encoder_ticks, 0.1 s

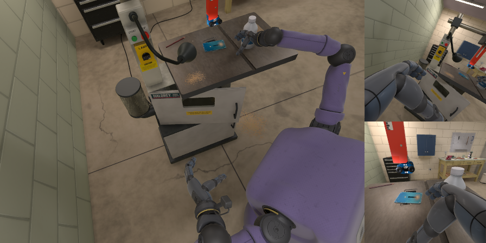R joints 8 137 41 89 93 -64 107, 723 -357 1025, 57 31 -76, 53 -85 4, 83, tips 17 -16 101, 26 97 104, 7 97 104. L joints 124 63 -15 113 108 -96 97, 463 276 1097, 14 -88 -46, -98 -17 3, 83, tips 17 11 104, 26 -92 107, 7 -92 107. Torso joints 11. Camera 340 440 1707, 41 -35 -84, -77 -62 -11
2140,3611,2513,3061,3101,1323,3260,83,17,-16,101,26,97,104,7,97,104,3459,2768,1880,3338,3275,952,3153,83,17,11,104,26,-92,107,7,-92,107,11

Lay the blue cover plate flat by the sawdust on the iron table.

2019,3631,2590,2970,3036,1299,3255,83,17,-15,102,26,97,104,7,97,104,3455,2770,1882,3340,3275,954,3152,83,17,11,104,26,-92,107,7,-92,107,12
